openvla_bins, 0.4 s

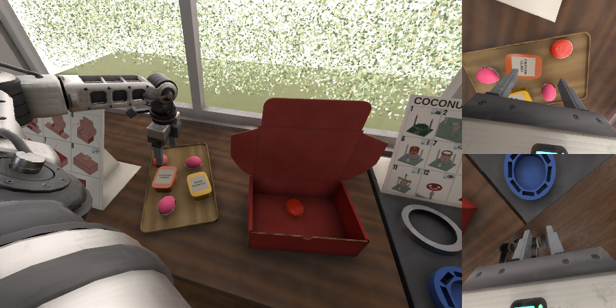R 397 275 243, 11 66 74, 75 43 -50, 31. L -201 -6 641, -14 74 65, 20 -62 76, 81. Base. Head 42 40. Camera 515, 0 -76 -65

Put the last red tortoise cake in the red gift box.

128 128 128 128 128 128 71 95 117 170 131 93 105 188 128 128 128 128 128
